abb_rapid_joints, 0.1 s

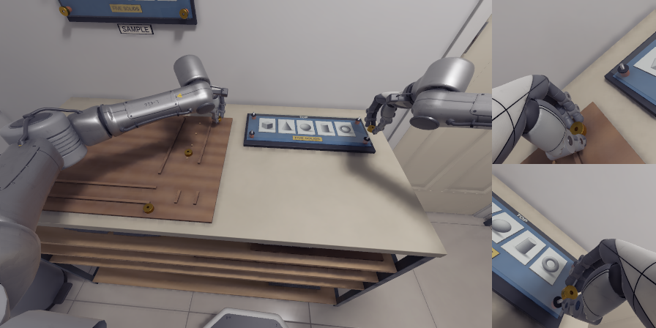R joints 83 75 -95 107 60 -44 61, 712 -335 84, 0 0 -100, 99 10 0, 18, tips 16 34 134, 25 68 135, 7 68 135, -12 46 60. L joints 62 47 -61 95 46 -69 57, 765 181 43, -1 0 -100, -99 10 1, 17, tips 16 -34 134, 26 -67 135, 7 -67 135, -11 -43 66. Torso joints 592. Base. Camera 135 8 508, 66 7 -75, 11 -99 0
T_ROB_R: MoveAbsJ [82.6,75.1,-94.5,107.3,59.7,-44.0,61.4], vmax, fine, tool0;
T_ROB_R: g_MoveTo 18.3;
T_ROB_R: Set_thumb [15.8,33.8,133.7];
T_ROB_R: Set_index [25.3,68.4,134.9];
T_ROB_R: Set_middle [6.8,68.1,135.0];
T_ROB_R: Set_ring [-11.6,46.3,60.0];
T_ROB_L: MoveAbsJ [62.4,47.1,-60.8,95.0,46.3,-68.5,56.7], vmax, fine, tool0;
T_ROB_L: g_MoveTo 17.1;
T_ROB_L: Set_thumb [15.8,-33.8,134.3];
T_ROB_L: Set_index [26.1,-66.7,135.4];
T_ROB_L: Set_middle [7.0,-67.5,135.1];
T_ROB_L: Set_ring [-10.8,-43.5,65.9];
Set_torso [591.9];
Set_base [0.0,0.0,0.0];

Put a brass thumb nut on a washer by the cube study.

T_ROB_R: MoveAbsJ [83.7,75.7,-95.7,105.9,66.8,-38.5,48.4], vmax, fine, tool0;
T_ROB_R: g_MoveTo 3.1;
T_ROB_R: Set_thumb [13.9,42.9,131.4];
T_ROB_R: Set_index [24.7,63.2,133.2];
T_ROB_R: Set_middle [6.5,63.1,133.0];
T_ROB_R: Set_ring [-11.6,46.3,59.9];
T_ROB_L: MoveAbsJ [64.8,45.7,-60.0,98.3,45.7,-75.5,62.9], vmax, fine, tool0;
T_ROB_L: g_MoveTo 2.2;
T_ROB_L: Set_thumb [16.8,-44.7,131.2];
T_ROB_L: Set_index [24.9,-62.3,133.8];
T_ROB_L: Set_middle [6.4,-61.8,133.1];
T_ROB_L: Set_ring [-10.8,-44.5,62.9];
Set_base [-0.2,0.1,0.0];
